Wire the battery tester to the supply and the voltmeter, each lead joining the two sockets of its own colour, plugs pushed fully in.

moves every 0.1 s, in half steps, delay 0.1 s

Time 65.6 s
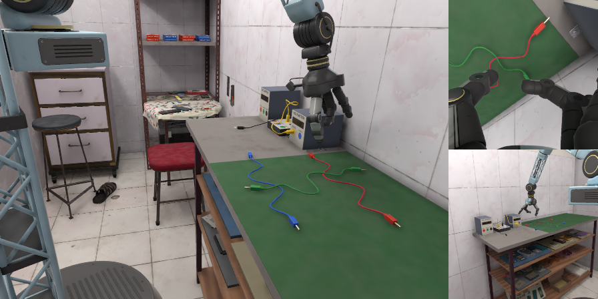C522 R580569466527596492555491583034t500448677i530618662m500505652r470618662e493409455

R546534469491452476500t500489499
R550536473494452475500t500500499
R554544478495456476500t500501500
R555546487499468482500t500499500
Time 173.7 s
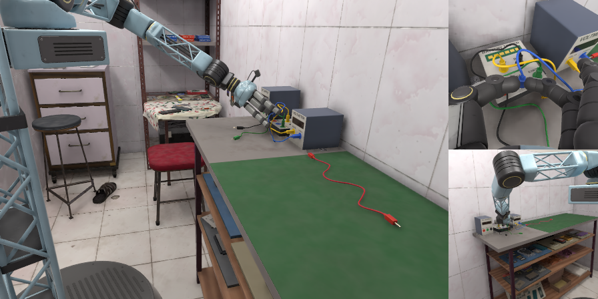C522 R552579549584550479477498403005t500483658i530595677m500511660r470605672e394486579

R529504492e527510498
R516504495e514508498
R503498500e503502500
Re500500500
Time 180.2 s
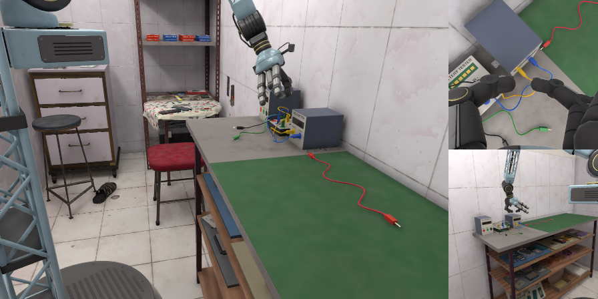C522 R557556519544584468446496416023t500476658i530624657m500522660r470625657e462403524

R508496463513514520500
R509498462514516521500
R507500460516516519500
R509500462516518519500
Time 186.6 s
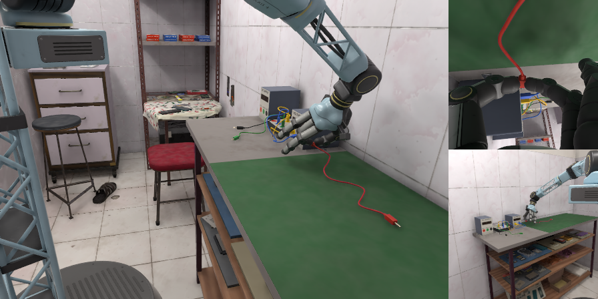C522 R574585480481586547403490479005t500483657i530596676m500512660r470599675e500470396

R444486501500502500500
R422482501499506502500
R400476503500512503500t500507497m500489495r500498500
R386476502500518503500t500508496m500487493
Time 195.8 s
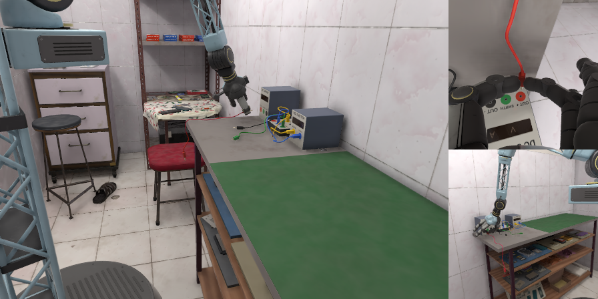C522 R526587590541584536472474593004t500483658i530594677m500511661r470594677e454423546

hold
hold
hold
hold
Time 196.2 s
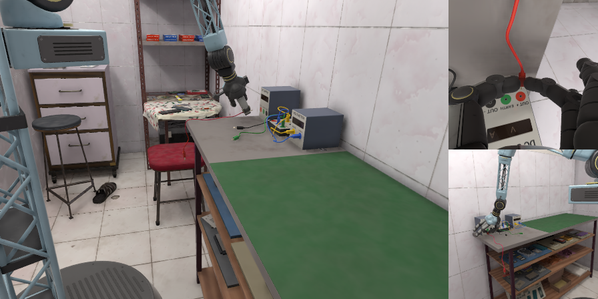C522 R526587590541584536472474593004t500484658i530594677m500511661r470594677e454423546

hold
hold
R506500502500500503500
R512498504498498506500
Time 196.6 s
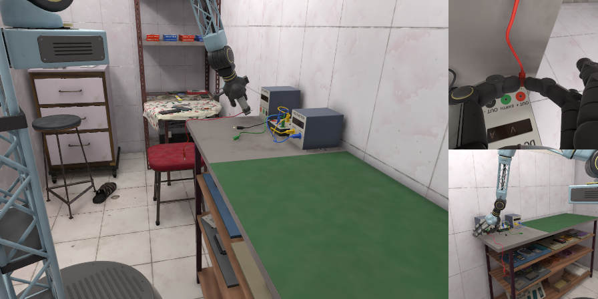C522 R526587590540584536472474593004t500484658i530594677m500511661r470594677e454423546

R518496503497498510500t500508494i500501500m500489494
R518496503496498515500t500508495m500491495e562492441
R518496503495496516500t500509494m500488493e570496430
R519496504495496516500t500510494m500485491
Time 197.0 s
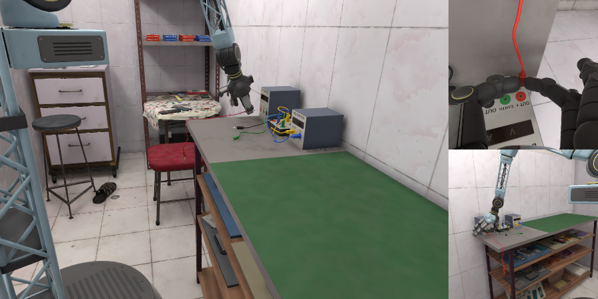C522 R530587591533588534473475593004t500484657i530595677m500511662r470594677e463422538

R521494506496496515500t500511493m500482489
R526494505499498512500t500512493m500480487
R528496506500498507500t500512492m500478485
R525498506m500477484
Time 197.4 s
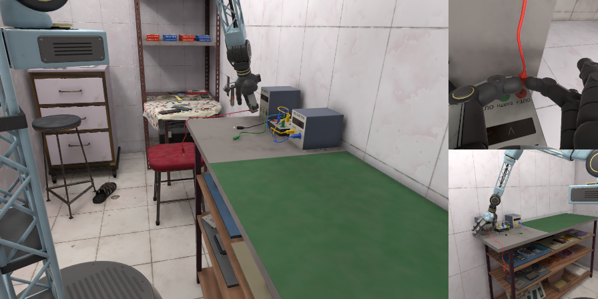C522 R535585592525592532474475593002t500487655i530595677m500512663r470594677e478423523

R519500504t500504499i500499500m500481486r500499500
R510500503502500501500t500500504m500488491r500498501
R506500502i500499500r500499500
hold
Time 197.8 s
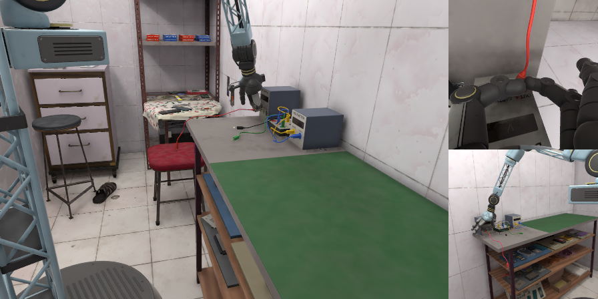C522 R538585593523592532473474593000t500491652i530594677m500510663r470593677e484426517

Rt500502502m500488492r500501499
Rt500503500i500501499m500486491r500502499
Rt500505499m500484489
Rt500507498m500482487
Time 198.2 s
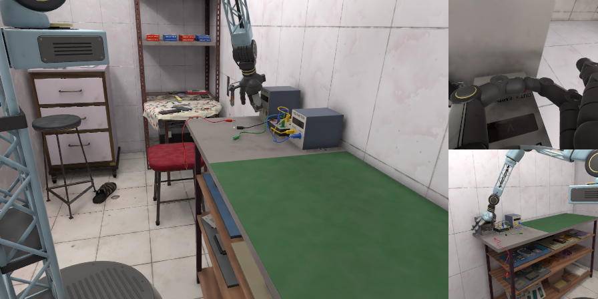C522 R538585593523592532473474593000t500490654i530594676m500508661r470594676e484426517

Rt500508497m500480486
Rt500508497m500479485
Ri500498501m500480486r500498501
Rt500504499i500492503m500486490r500492503
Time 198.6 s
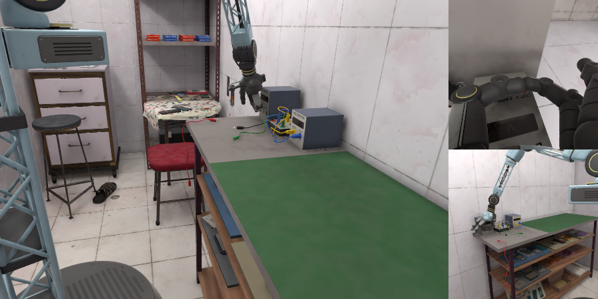C522 R538585593523592532473474593000t500491655i530594676m500507661r470594676e484426517

Rt500500501i500491503m500492494r500491503
Rt500497502i500493503m500498497r500493503
Rt500497502i500507498r500508497
Ri500515494r500516494
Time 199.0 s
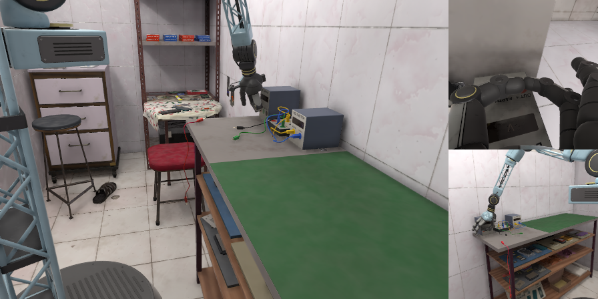C522 R538585593523592532473474593000t500489655i530586679m500508661r470586679e484426517

Ri500517492r500517492
Ri500513493r500513493
Ri500509495r500509495
Ri500506497
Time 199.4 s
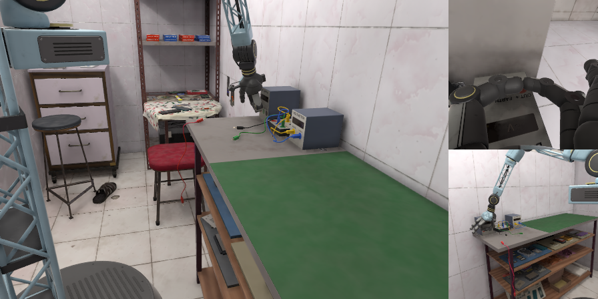C522 R538585593523592532473474593000t500488656i530605671m500508660r470605671e484426517

Ri500504498r500503498
Rr500502499
hold
hold
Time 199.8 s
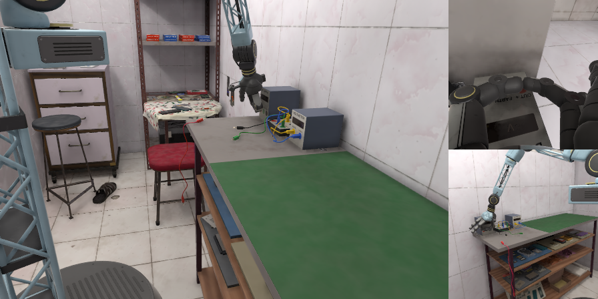C522 R538585593523592532473474593000t500488656i530610668m500508660r470610668e484426517

hold
hold
hold
hold
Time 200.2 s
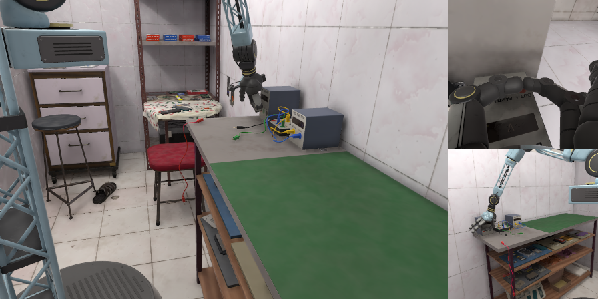C522 R538585593523592532473474593000t500488656i530610668m500508660r470610668e484426517

hold
Rm500497498
Ri500501499
hold
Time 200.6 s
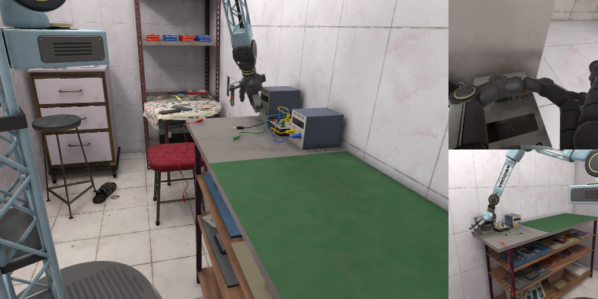C522 R538585593523592532473474593000t500488656i530610668m500508660r470610668e484426517

hold
Rt500500501
hold
hold
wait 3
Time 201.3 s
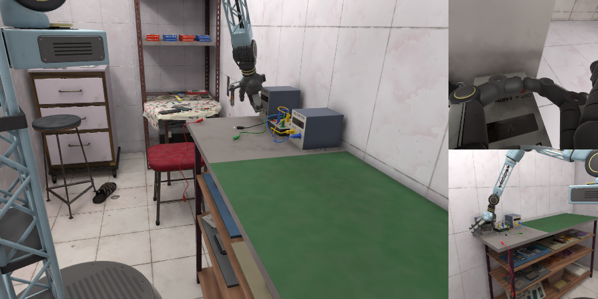C522 R538585593523592532473474593000t500488656i530611668m500508660r470610668e484426517

R490498497498498499500m500498498r500501499
R473494492494496498500t500496501i500505497m500503499r500505496
R448490489489490494500t500490502i500511492m500511500r500511491
R431488485482480491500t500488502i500513490m500514500r500513490
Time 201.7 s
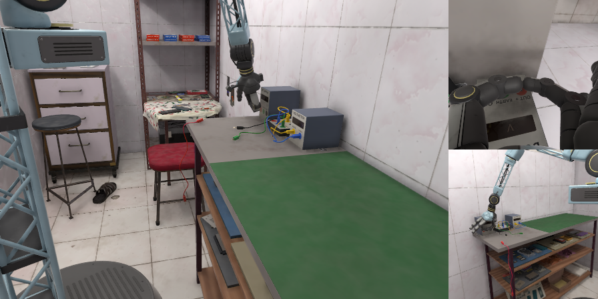C522 R534585592524592530471477593000t500486657i530614666m500509660r470613666e482424519

R425484483475458486500t500491501
R426480479469438482500t500495500
R430480477466430482500t500499500m500501500
R432480481466428482500
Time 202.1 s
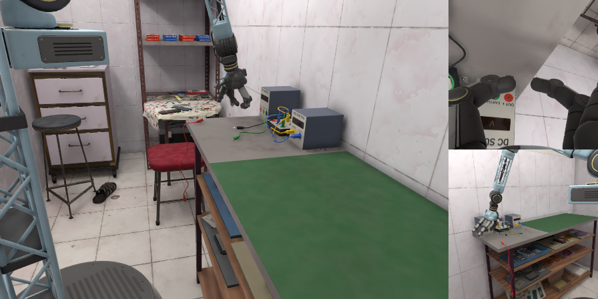C522 R518581587526594522438499578022t500476658i530625657m500522660r470625657e467415530

R448486483469428484500
R464490488473426490500
R473494490473424492500
R476492489473424492500
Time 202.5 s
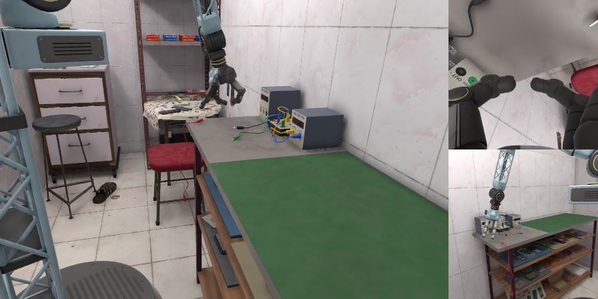C522 R508578584526595516407520532022t500476658i530625657m500521660r470625657e458409533

R472492491473426492500e523492470
R472492491474428491500e516492475
R477494490478432493500e517494478
R482494491479440494500e514494481
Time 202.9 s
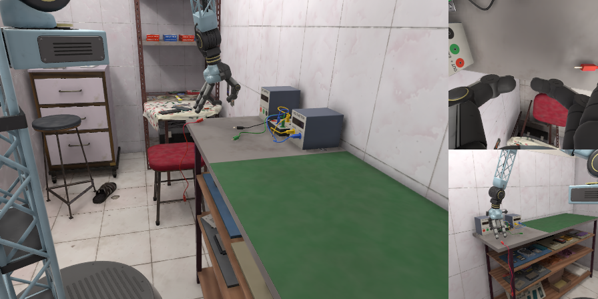C522 R502577581526596512408528473022t500476658i530625657m500521660r470625657e463407526

R485496494485458496500
R490498497491476498500
R496498499496488499500
hold
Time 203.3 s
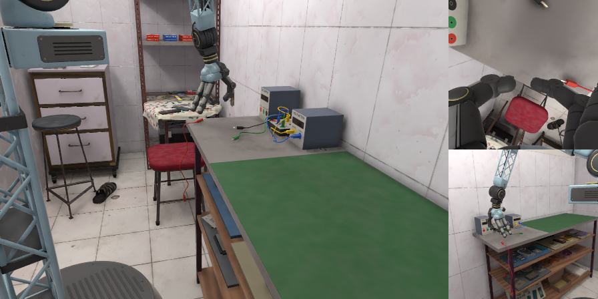C522 R499576580526596510420527446022t500476658i530625657m500521660r470625657e465406524

hold
hold
R500500497498492499500
R497498498494480498500
R494498498489460494500
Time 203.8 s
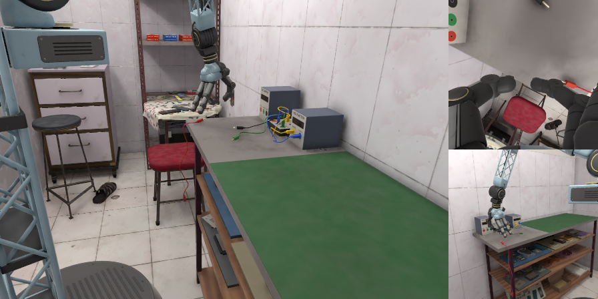C522 R499576580526596510422526443022t500476658i530625657m500521660r470625657e465406523

R494498495483442492500
R489498494480430493500
R489496494479426492500
R489496494479424492500
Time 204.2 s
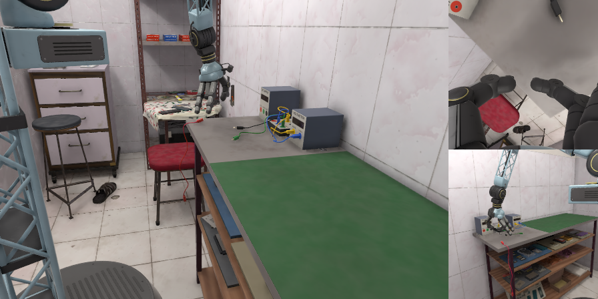C522 R498575579527596510453522415022t500476658i530625657m500521660r470625657e466405522

R490498497479424492500
R491498496479424492500
R489498494477424490500
R488496496477424490500
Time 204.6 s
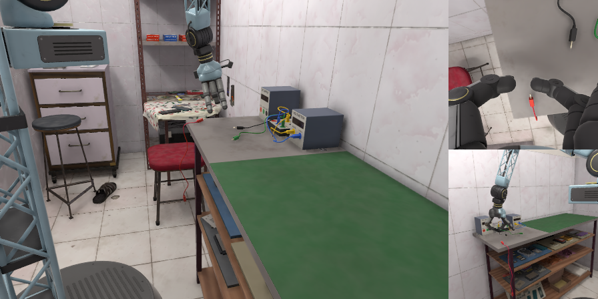C522 R496575578528595510509508401022t500476658i530625657m500521660r470625657e466405520

R490498497477424490500
R490500497476426489500
R486502495474428485500
R484502498470428483500
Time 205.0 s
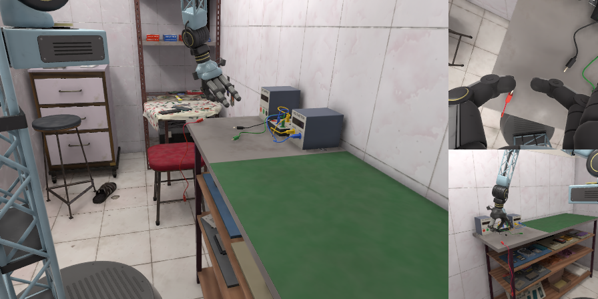C522 R493574577530595511562489422022t500476658i530625657m500521660r470625657e465404522

R484502498470428483500
R485504496470428483500
R485504496472428481500
R484502498473428482500
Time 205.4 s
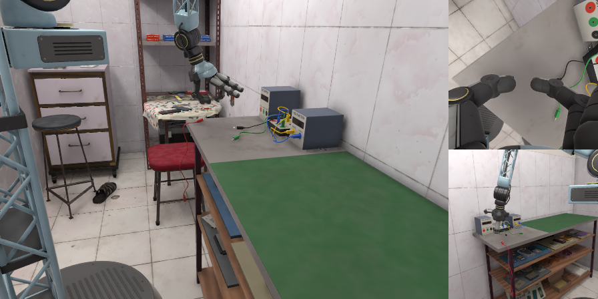C522 R490575577538592509589466471022t500476658i530625657m500521660r470625657e458403528

R484502498472428484500
R485502496472428481500
R484504498472428481500
R482508497470430480500
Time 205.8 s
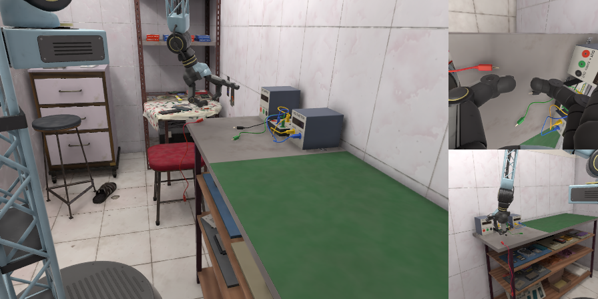C522 R487576576545588514583453530022t500476658i530625657m500521660r470625657e452403533

R482510494467434478500
R478516496463438472500
R477522498461440468500
R475526496459442464500e426548575
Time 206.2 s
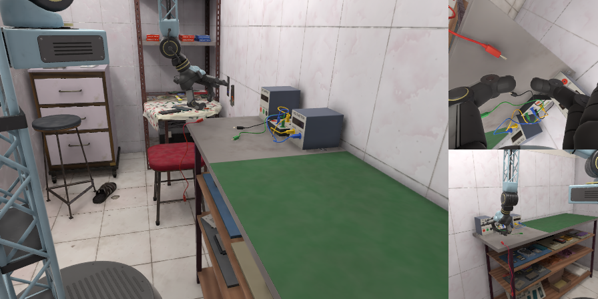C522 R483578575552584517547455576022t500476658i530625657m500521660r470625657e442406542

R478526493460442463500e425556573
R479524494464444465500e424558568
R481522496467450468500e430556560
R485516496475466476500
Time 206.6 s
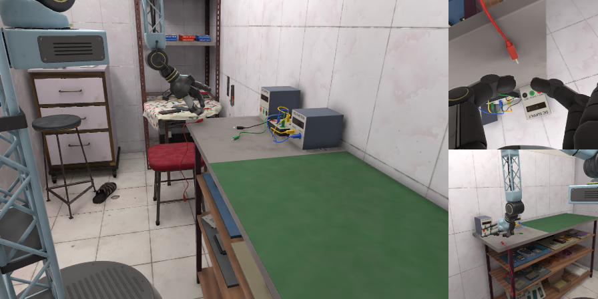C522 R478584574564573521497475597022t500476658i530625657m500521660r470625657e426417557

R491510498484480485500
R497504498493490492500
hold
hold
